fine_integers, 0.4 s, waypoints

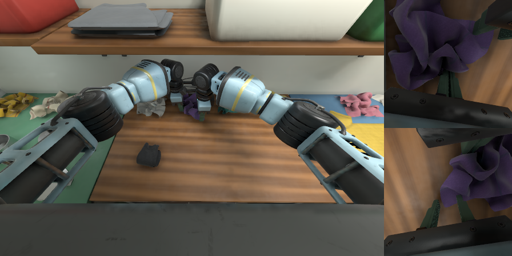R 607 -43 803, 4 3 -100, 100 5 4, 38. L 661 55 794, 0 -11 -99, -100 2 0, 2. Base. Head 0 54. Camera 197 0 1269, 58 0 -81, 0 -100 0
60691,-4271,80317,21586,22741,777,3760,66100,5465,79423,21407,-21819,1229,182,0,0,0,17,9491

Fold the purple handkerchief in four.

60661,-4219,79606,21567,22770,733,3760,66076,5502,79018,21389,-21808,1218,610,3,13,0,6,9482
